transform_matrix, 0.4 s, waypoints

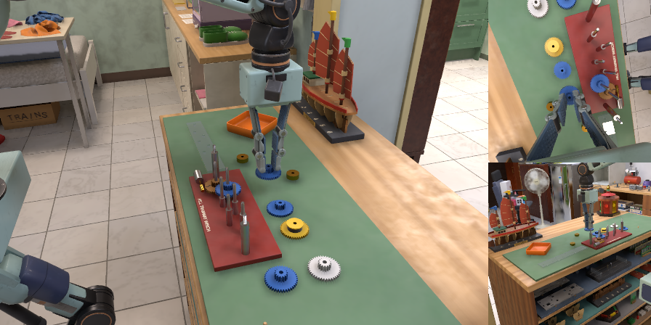R 582 -66 85, -1 -1 -100, -100 0 1, 16. Base. Camera 378 -682 465, 21 83 -51, 97 -26 -2
matrix: 0.002 -1.000 -0.014 0.582 -1.000 -0.002 -0.008 -0.066 0.008 0.014 -1.000 0.085; gripper: 0.016
base: 0.000 0.000 0.000

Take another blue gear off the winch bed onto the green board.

matrix: 0.002 -1.000 -0.002 0.585 -1.000 -0.002 -0.007 -0.065 0.007 0.002 -1.000 0.041; gripper: 0.008
